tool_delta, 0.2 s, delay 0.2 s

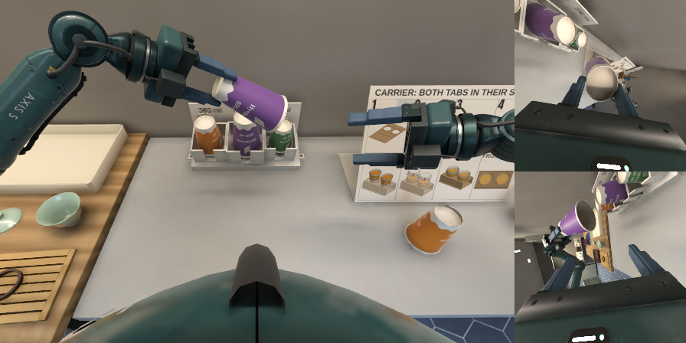R 178 283 320, -89 33 31, 37 92 9, 98. L -65 229 406, 79 52 32, 55 -83 -4, 52. Base. Head 0 49. Camera 553, 0 75 66, 100 0 0

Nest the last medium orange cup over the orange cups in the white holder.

R485550446470499481494 L523513514531503511499 B500500500 E500500
